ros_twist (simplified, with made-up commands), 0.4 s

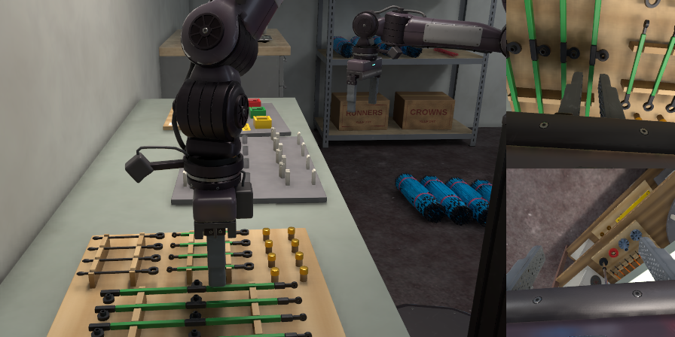R 352 -148 81, 0 0 -100, 0 100 0, 110. L 100 709 62, 0 0 -100, 68 -73 -1, 18. Base. Camera -298 1130 412, 59 -73 -35, -78 -63 0

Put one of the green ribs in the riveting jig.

right_twist: {linear: {x: 0.000, y: 0.000, z: 0.000}, angular: {x: 0.00, y: 0.00, z: 0.00}}
right_gripper: {position: 0.110}
left_twist: {linear: {x: 0.000, y: -0.003, z: -0.037}, angular: {x: 0.00, y: -0.01, z: 0.00}}
left_gripper: {position: 0.018}
cmd_vel: {linear: {x: 0.000, y: 0.000}, angular: {z: 0.000}}
